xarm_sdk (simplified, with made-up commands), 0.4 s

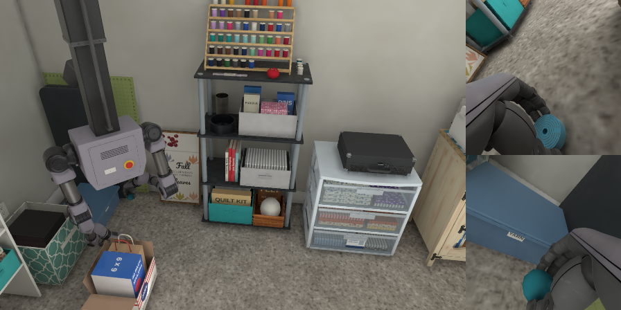R 363 -141 213, 5 2 -100, 87 49 5, 37, tips 15 19 124, 23 71 125, 5 72 126, -13 67 121, -32 66 110. L 148 37 18, 0 0 -100, 20 98 0, 45, tips 14 -14 124, 23 -74 125, 5 -74 125, -12 -43 56, -28 -40 51. Base. Camera -1412 301 1679, 68 -49 -55, -58 -82 1
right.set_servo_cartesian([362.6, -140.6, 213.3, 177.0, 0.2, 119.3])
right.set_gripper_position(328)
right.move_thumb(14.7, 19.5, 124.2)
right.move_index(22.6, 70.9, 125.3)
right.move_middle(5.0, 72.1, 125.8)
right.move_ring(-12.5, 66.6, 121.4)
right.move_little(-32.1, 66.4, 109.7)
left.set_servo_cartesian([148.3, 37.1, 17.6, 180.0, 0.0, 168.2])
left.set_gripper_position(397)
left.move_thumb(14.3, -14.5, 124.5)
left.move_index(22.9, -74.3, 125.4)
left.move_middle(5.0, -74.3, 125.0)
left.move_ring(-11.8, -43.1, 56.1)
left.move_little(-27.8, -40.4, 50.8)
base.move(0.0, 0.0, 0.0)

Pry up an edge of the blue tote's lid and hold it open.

right.set_servo_cartesian([362.7, -140.7, 213.4, 177.0, 0.2, 119.3])
right.set_gripper_position(196)
right.move_thumb(16.6, 38.8, 120.3)
right.move_index(22.6, 60.6, 123.0)
right.move_middle(4.0, 65.2, 124.2)
right.move_ring(-13.5, 65.3, 121.5)
right.move_little(-31.7, 66.4, 109.7)
left.set_servo_cartesian([148.5, 36.7, 62.6, 179.9, 0.0, 168.1])
left.set_gripper_position(558)
left.move_thumb(14.6, -7.5, 124.5)
left.move_index(24.0, -85.3, 125.5)
left.move_middle(5.0, -85.6, 125.0)
left.move_ring(-11.7, -39.7, 63.7)
left.move_little(-27.8, -39.4, 54.8)
base.move(-0.1, -0.1, 0.0)
